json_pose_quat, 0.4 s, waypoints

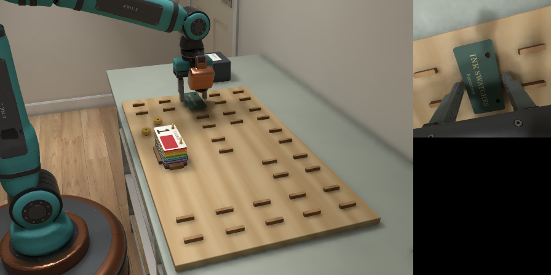R 494 267 43, -1 0 -100, 92 40 -1, 62. Camera 665 -916 565, -9 87 -49, 99 11 0
{"arm": {"position": [0.494, 0.267, 0.043], "rotation": [0.003, -0.549, -0.836, 0.002], "gripper": 0.062}}

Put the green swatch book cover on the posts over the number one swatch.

{"arm": {"position": [0.494, 0.267, 0.038]}}
